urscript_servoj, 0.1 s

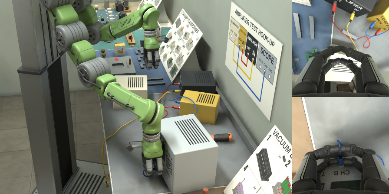R joints 32 27 12 50 147 107 -3, 525 -467 32, 2 2 -100, -45 89 0, 0, tips 18 -5 129, 18 4 129, -18 11 129, -18 -11 129. L joints -4 -29 42 109 126 151 -113, 375 139 156, 9 -15 -98, 52 -84 18, 0, tips 18 7 142, 18 -3 143, -18 -5 142, -18 5 142. Torso joints 797. Base. Camera 806 -1637 1014, -22 84 -49, 97 25 0
servoj([0.5573, 0.4772, 0.2072, 0.8688, 2.5691, 1.8714, -0.0554]) # right
rq_move(255) # right
set_thumb([0.018, -0.005, 0.129]) # right
set_index([0.018, 0.004, 0.129]) # right
set_middle([-0.018, 0.011, 0.129]) # right
set_ring([-0.018, -0.011, 0.129]) # right
servoj([-0.0743, -0.5143, 0.7247, 1.8939, 2.2008, 2.6418, -1.9664]) # left
rq_move(255) # left
set_thumb([0.018, 0.007, 0.142]) # left
set_index([0.018, -0.003, 0.143]) # left
set_middle([-0.018, -0.005, 0.142]) # left
set_ring([-0.018, 0.005, 0.142]) # left
set_torso([0.797])
set_base([0.000, 0.000, 0.0000])

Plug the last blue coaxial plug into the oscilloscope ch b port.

servoj([0.5611, 0.4720, 0.2103, 0.8740, 2.5691, 1.8741, -0.0599]) # right
set_thumb([0.018, -0.009, 0.128]) # right
set_index([0.018, 0.006, 0.126]) # right
set_middle([-0.018, 0.008, 0.126]) # right
set_ring([-0.018, -0.007, 0.126]) # right
servoj([-0.0748, -0.5152, 0.7246, 1.8953, 2.2008, 2.6416, -1.9659]) # left
set_thumb([0.018, -0.013, 0.131]) # left
set_index([0.018, 0.024, 0.123]) # left
set_middle([-0.018, 0.023, 0.123]) # left
set_ring([-0.018, -0.022, 0.123]) # left
set_base([0.000, 0.000, 0.0003])
